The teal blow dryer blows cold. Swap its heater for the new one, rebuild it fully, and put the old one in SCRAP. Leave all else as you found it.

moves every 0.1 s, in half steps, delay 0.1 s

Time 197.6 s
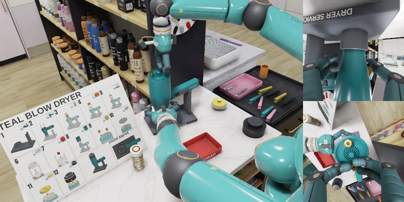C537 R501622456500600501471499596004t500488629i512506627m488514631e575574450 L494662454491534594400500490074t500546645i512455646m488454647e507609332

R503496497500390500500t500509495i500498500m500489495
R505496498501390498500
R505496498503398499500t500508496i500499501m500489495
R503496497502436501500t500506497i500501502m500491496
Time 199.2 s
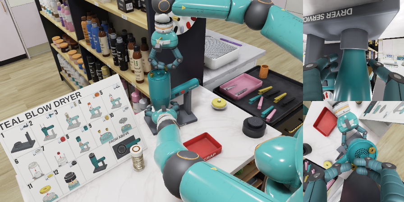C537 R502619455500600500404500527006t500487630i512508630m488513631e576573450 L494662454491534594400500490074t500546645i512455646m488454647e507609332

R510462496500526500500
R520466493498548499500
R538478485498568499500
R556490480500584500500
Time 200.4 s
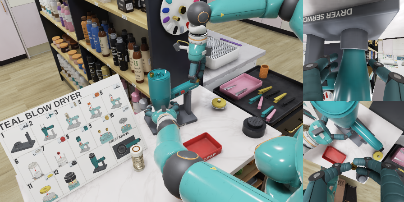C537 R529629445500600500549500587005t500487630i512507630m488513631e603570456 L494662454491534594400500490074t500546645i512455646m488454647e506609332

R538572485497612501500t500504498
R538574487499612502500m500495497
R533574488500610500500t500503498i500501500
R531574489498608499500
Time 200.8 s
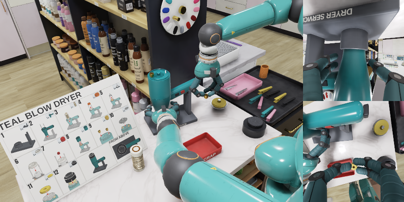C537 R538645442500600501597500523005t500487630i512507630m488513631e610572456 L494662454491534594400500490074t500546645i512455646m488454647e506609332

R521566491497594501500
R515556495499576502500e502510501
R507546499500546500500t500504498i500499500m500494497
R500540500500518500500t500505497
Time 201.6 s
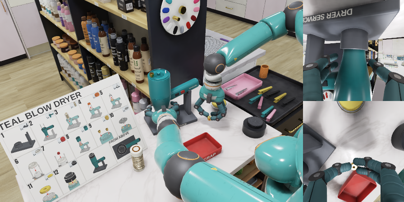C537 R542670441501600500590500456005t500488630i512507630m488513632e610580457 L494662454491534594400500490074t500546645i512455646m488454647e507609332

R500556500t500503498i500501500
R500538500m500495497
R500522500
R500512500
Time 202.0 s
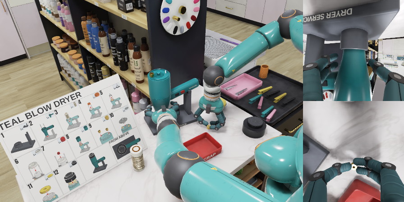C537 R542680441500600500590500456005t500487630i512508630m488513631e607587457 L494662454491534594400500490074t500546645i512455646m488454647e507609332

Rm500494497
Rt500504498i500499500
Rt500505497i500498499m500493496
hold
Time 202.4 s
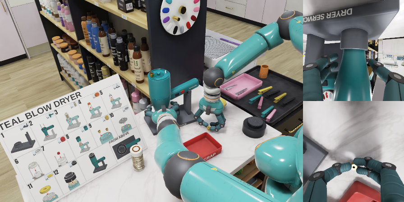C537 R542682441500600500590500456005t500488630i512508630m488513631e607587457 L494662454491534594400500490074t500546645i512455646m488454647e507609332

Rt500504498m500494497
Rt500501499i500501500m500498499
Rt500499500i500502501m500501500
Rt500498500i500504501m500502500
R500498500t500496500i500505500m500504500
R500488500t500495500i500505500m500505500
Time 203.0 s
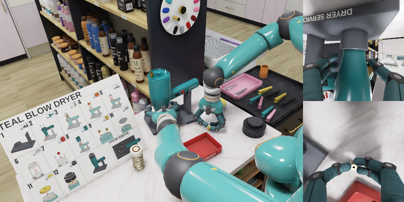C537 R542682441500600500590500456008t500486630i512509630m488514631e607587457 L494662454491534594400500490074t500546645i512455646m488454647e507609332

R500474500i500506501m500502500
R500458500500510500500i500505501
R496444498499522502500
R488426502499542502500
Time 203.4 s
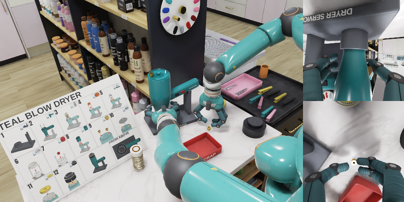C537 R542676441500600500589500454016t500482630i512514630m488517631e608585457 L494662454491534594400500490074t500546645i512455646m488454647e507609332

R484412502498560499500m500500499e503460497
R477404504498568499500e495460496
R470404505498572499500
R467404506498572499500
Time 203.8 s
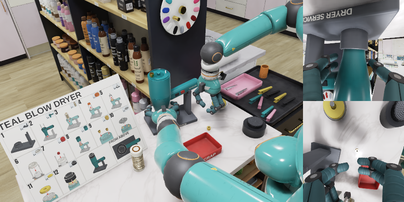C537 R538655441500600500558500419017t500482630i512516630m488517630e609577457 L494662454491534594400500490074t500546645i512455646m488454647e507609332

R465406505498572499500
R460406507500572500500t500501499
R458408509500572500500
R456408508499572502500
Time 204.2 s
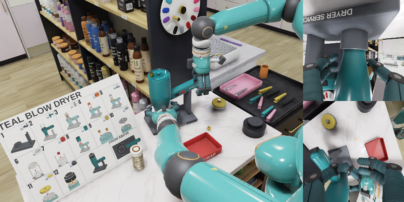C537 R530635443500600500508500400017t500482630i512516630m488517630e605572456 L494662454491534594400500490074t500546645i512455646m488454647e507609332

R454410507499574502500
R447416508498574499500e444472488
R437426511498572499500
R420448515500572500500
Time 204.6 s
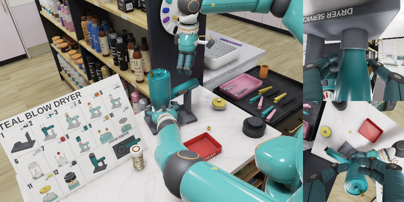C537 R519616445500600500455500411017t500482629i512516630m488517630e595566454 L494662454491534594400500490074t500546645i512455646m488454647e507609332

R409468517500572500500
R404486519500570500500
R406498518499568502500
R425516515499558502500
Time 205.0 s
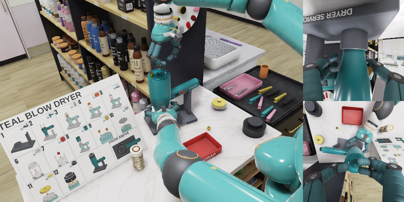C537 R502610448501600500420500441017t500482629i512516630m488517630e576564448 L494662454491534594400500490074t500546645i512455646m488454647e506609332

R448530511502546501500
R473532508502530501500
R491526505502518501500
R499514502
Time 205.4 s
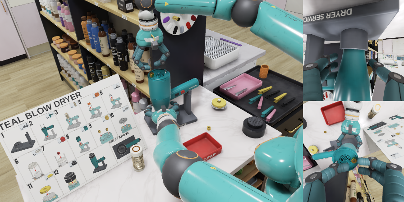C537 R490614450501600500404501472017t500482629i512516630m488517630e564567442 L494662454491534594400500490074t500546645i512455646m488454647e506609332

hold
hold
R500502500
hold
R500500500
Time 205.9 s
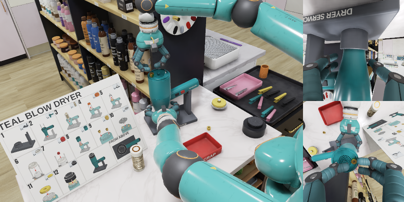C537 R490616450500600501403500475017t500482629i512516630m488517630e564568443 L494662454491534594400500490074t500546645i512455646m488454647e506609332

hold
hold
R500510500
R500520500
R500530500
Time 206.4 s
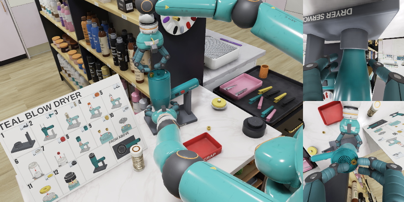C537 R490618450500600501403500475017t500482629i512516630m488517630e564568443 L494662454491534594400500490074t500546645i512455646m488454647e506609332

R499532502
R500522500
hold
hold
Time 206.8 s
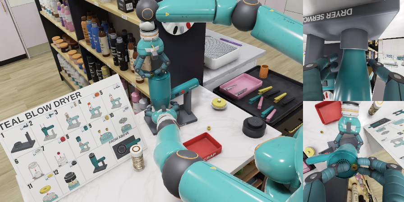C537 R490623450500600501403500475017t500482629i512516630m488517630e564571444 L494662454491534594400500490074t500546645i512455646m488454647e506609332

R500500500
Rt500504500i500496500m500496500
Rt500505500i500495500m500495500
hold
R500500500499498502500t500503500i500497500m500496500
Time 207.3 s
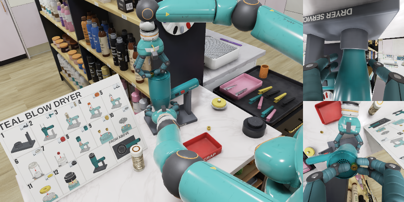C537 R490623450500600501403500475013t500484629i512514630m488515630e564571444 L494662454491534594400500490074t500546645i512455646m488454647e506609332

Rt500500499m500499499
Rt500502498i500498499m500497498
R500500500501496498500t500504498i500497499m500496498
R500500500501482498500
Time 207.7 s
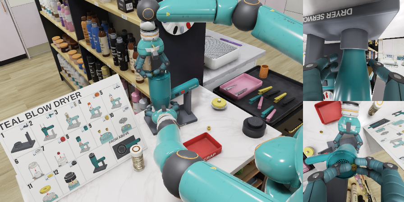C537 R490623450499600500403499474008t500487629i512510630m488513630e565571444 L494662454491534594400500490074t500546645i512455646m488454647e506609332

R502500501500464500500t500505498i500497499m500495498
R503500503500446500500t500505497m500494497
R503500503500430500500t500506497i500497499m500493497
R503500503502408501500m500492497
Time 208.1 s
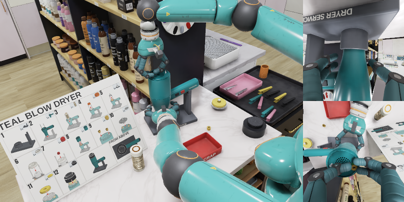C537 R490623450500600500413500451005t500487629i512507629m488513631e565571444 L494662454491534594400500490074t500546645i512455646m488454647e506609332

R502500505503390499500t500507496
R502502505503382499500t500508496i500498499m500490496
R500502506503380499500i500498499
R500502506503380499500t500507496m500491496
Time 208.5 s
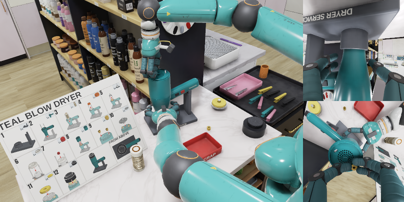C537 R491623451500600500471500404004t500488630i512505628m488513631e565572444 L494662454491534594400500490074t500546645i512455646m488454647e506609332

R498502506501380498500t500505497i500501501m500492497
R498502506501380498500t500504497i500502501m500493497
R496502505502378501500t500503498i500503502m500494498
R497502503502378501500t500502498
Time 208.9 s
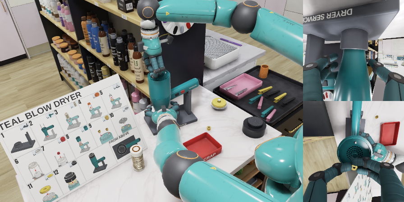C537 R490622452500600500556500417004t500488630i512505628m488513631e564573444 L494662454491534594400500490074t500546645i512455646m488454647e506609332

R495502502503380499500t500502499i500502501m500495498
R493502501503380499500
R493502501502380501500t500503498m500495498
R494502500502380501500t500504498i500499500
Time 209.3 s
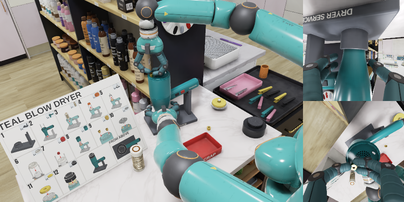C537 R489622453500600500600500492005t500487630i512507630m488513631e563574443 L494662454491534594400500490074t500546645i512455646m488454647e506609332

R494502498502380501500t500505497i500499499m500494497
R495502496503380499500
R497502497503380499500
R498502495502380501500
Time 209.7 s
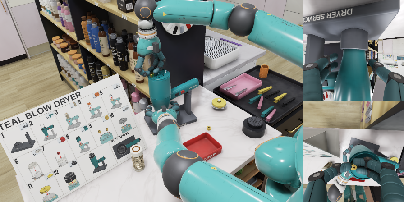C537 R488622452500600500569500573005t500487630i512506629m488513631e562574443 L494662454491534594400500490074t500546645i512455646m488454647e506609332

R498502495502380501500t500506497i500499500m500493497
R500502496503380499500
R502502494503380499500
R504502495500380500500
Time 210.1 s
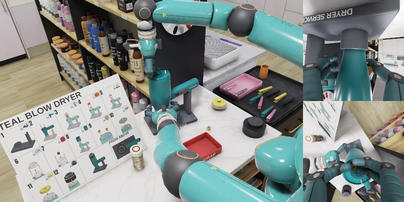C537 R488622451500600500486500599005t500487630i512506629m488513631e562575443 L494662454491534594400500490074t500546645i512455646m488454647e506609332

R503502497500380500500t500505497
R505502498503380499500t500504498i500501500m500494497
R505502498503388499500
R503502499500428500500t500503498
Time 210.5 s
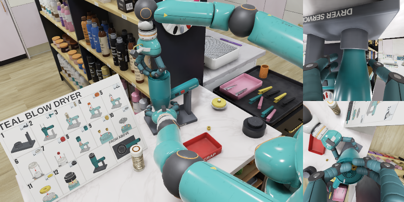C537 R489622450500600500414500551004t500488630i512506629m488513631e563575443 L494662454491534594400500490074t500546645i512455646m488454647e506609332

hold
R500502500500496500500t500504498
Rm500493497
Ri500499500m500495498
Rt500501499i500499500m500498499
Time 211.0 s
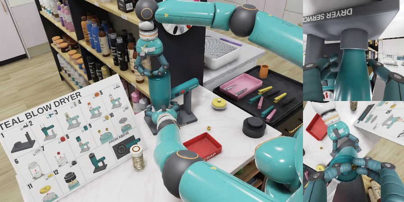C537 R489622450500600500402500522005t500487630i512506629m488513631e563575444 L494662454491534594400500490074t500546645i512455646m488454647e506609332

R499502502500510500500t500499500i500501500m500501500
R497502501500552500500t500497500i500503500m500502500e499494497
R495502502498594499500t500496500i500505500m500504500
R495500502497614501500t500496500m500504500
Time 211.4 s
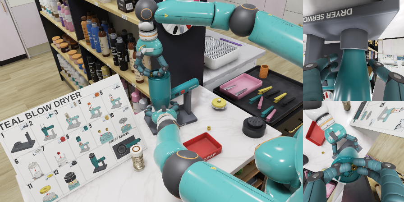C537 R489623450500600500411500546008t500486630i512508629m488514631e563575443 L494662454491534594400500490074t500546645i512455646m488454647e506609332

R496502505497620501500t500498500i500505501m500501500
R498500506499622502500i500505501
R498500506498620499500i500504501
R500500506498618499500
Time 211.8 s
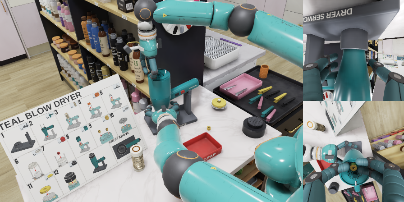C537 R488623451500600500469500595014t500483629i512513630m488516631e562574443 L494662454491534594400500490074t500546645i512455646m488454647e506609332

R500500504498620499500t500501500
R502498505499620502500
R502500505499620502500
R504500506498620499500
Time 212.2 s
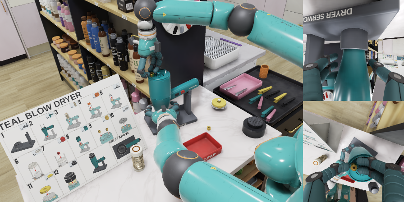C537 R488623452500600500563500578014t500484629i512515630m488516631e562574443 L494662454491534594400500490074t500546645i512455646m488454647e506609332

R505502504498620499500
R506502500498620499500m500499500
R506500500497620501500
R506500500499620502500e507490503
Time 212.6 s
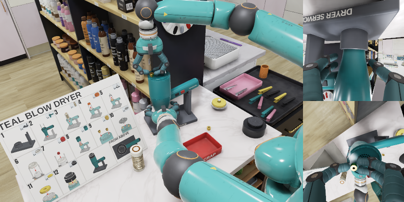C537 R489623453500600500600500499014t500484629i512515630m488516631e563574443 L494662454491534594400500490074t500546645i512455646m488454647e506609332

R505500498498620499500
R504500495498620499500
R504504495498620499500i500501501
R503500497497620501500
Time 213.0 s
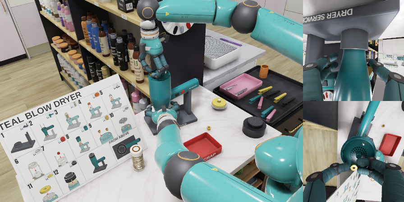C537 R490623452500600500570500429014t500484629i512514630m488515631e564572443 L494662454491534594400500490074t500546645i512455646m488454647e507609332

R502500494497620501500
R500500494498620499500
R499500493498620499500
R498500495498620499500
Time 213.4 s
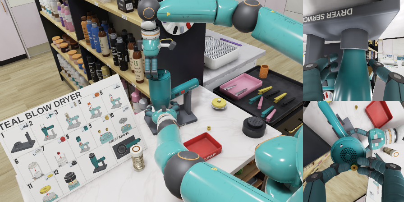C537 R491623451500600500489500401014t500484629i512515631m488515631e565572444 L494662454491534594400500490074t500546645i512455646m488454647e507609332

R498500495497620501500
R495500496499620502500
R497500497500612500500
R497500497498570499500
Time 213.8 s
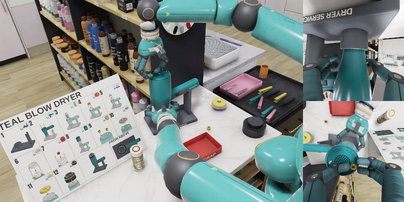C537 R490623450500600500416500446014t500484629i512515631m488515631e565571444 L494662454491534594400500490074t500546645i512455646m488454647e507609332

R498500499498526499500
hold
hold
Rt500504500i500496500m500495500
Rt500502499i500499499m500498499
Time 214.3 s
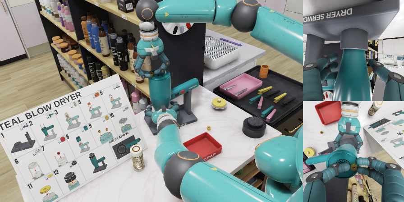C537 R490623450500600500403500475014t500484629i512515631m488515631e564571443 L494662454491534594400500490074t500546645i512455646m488454647e507609332

Rt500504498i500496498m500496498
R502500501500490500500t500507496i500495497m500494496
R503500503502448501500t500504498i500497499m500496498
R505500504502406501500i500498500m500495498
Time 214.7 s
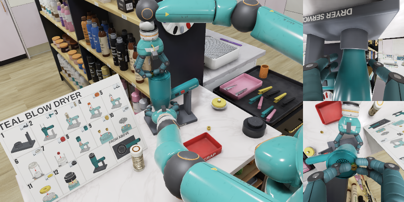C537 R490623450500600500404500472008t500487628i512511629m488513630e564571443 L494662454491534594400500490074t500546645i512455646m488454647e507609332

R505500504502386501500t500504498i500499500
R503500503503380499500i500498499m500494497
R502500505503380499500t500505497i500498499m500493496
R500500506501380498500t500506497i500497499m500492496
